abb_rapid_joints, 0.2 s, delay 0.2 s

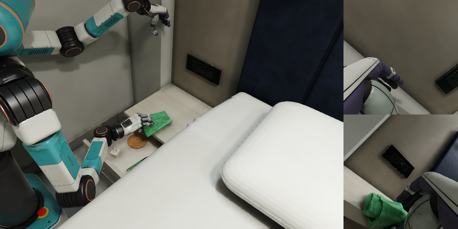R joints 24 17 -42 92 -82 -56 101, 605 -112 143, 74 -18 -64, 62 -16 77, 43, tips 15 18 122, 21 76 123, 4 76 123, -13 77 119, -27 78 107. L joints 92 3 -37 77 11 -87 36, 819 1 512, 26 0 -97, -97 0 -26, 59, tips 15 -10 122, 21 -85 123, 4 -85 123, -13 -86 120, -27 -87 105. Torso joints 37. Camera 28 -778 1035, 55 48 -69, 69 -73 4
T_ROB_R: MoveAbsJ [23.9,16.8,-42.4,92.3,-81.9,-55.6,100.5], vmax, fine, tool0;
T_ROB_R: g_MoveTo 42.6;
T_ROB_R: Set_thumb [14.9,18.3,121.6];
T_ROB_R: Set_index [20.8,75.8,123.3];
T_ROB_R: Set_middle [4.1,76.0,122.8];
T_ROB_R: Set_ring [-12.8,76.7,119.4];
T_ROB_R: Set_little [-27.3,78.3,107.1];
T_ROB_L: MoveAbsJ [92.5,2.5,-37.4,76.5,11.0,-87.5,35.6], vmax, fine, tool0;
T_ROB_L: g_MoveTo 59.5;
T_ROB_L: Set_thumb [15.2,-10.5,122.1];
T_ROB_L: Set_index [20.9,-84.9,123.1];
T_ROB_L: Set_middle [4.1,-85.0,122.7];
T_ROB_L: Set_ring [-12.7,-85.7,119.6];
T_ROB_L: Set_little [-27.3,-86.7,105.0];
Set_torso [36.7];

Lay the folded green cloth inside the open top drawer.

T_ROB_R: MoveAbsJ [24.2,16.6,-42.4,91.6,-82.1,-55.5,101.0], vmax, fine, tool0;
T_ROB_R: g_MoveTo 31.7;
T_ROB_R: Set_thumb [15.3,23.7,121.7];
T_ROB_R: Set_index [20.7,66.4,123.3];
T_ROB_R: Set_middle [4.1,71.0,122.9];
T_ROB_R: Set_ring [-12.8,71.7,119.5];
T_ROB_R: Set_little [-27.3,73.3,108.1];
T_ROB_L: g_MoveTo 59.6;
T_ROB_L: Set_thumb [15.3,-10.5,122.1];
T_ROB_L: Set_index [20.6,-84.7,122.8];
T_ROB_L: Set_middle [3.9,-84.5,123.0];
T_ROB_L: Set_ring [-12.7,-85.7,119.7];
T_ROB_L: Set_little [-27.3,-86.7,104.7];
